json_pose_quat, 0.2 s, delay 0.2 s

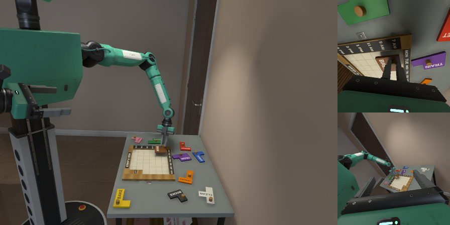R 411 -87 519, 11 98 -18, 94 -16 -30, 110. L 341 571 61, 13 -34 -93, 93 36 0, 14. Base. Camera 1020 -366 727, -54 77 -36, 80 60 7
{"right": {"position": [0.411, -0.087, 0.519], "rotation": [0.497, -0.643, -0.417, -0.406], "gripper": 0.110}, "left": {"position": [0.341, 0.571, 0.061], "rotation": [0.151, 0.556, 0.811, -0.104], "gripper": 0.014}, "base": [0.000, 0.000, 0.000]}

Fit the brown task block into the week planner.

{"right": {"rotation": [0.497, -0.643, -0.417, -0.407]}, "left": {"position": [0.341, 0.571, 0.052], "rotation": [0.151, 0.556, 0.811, -0.105], "gripper": 0.000}}
